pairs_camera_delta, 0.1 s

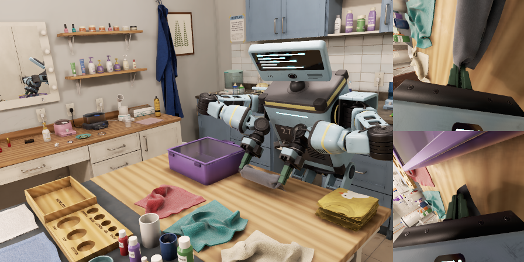R 208 161 1382, -46 87 -17, 64 46 62, 3. L 340 197 1219, -45 88 -16, 64 44 63, 4. Base. Camera 619, -7 -96 -27

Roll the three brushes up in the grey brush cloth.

R: position x=-7 y=+2 z=-10 rotation rx=-2.1 ry=-0.6 rz=+2.7 grip=-3 | L: position x=-7 y=+3 z=-10 rotation rx=-3.4 ry=-1.0 rz=+4.3 grip=+1 | base forward=+0 left=+0 turn_left=+0.0
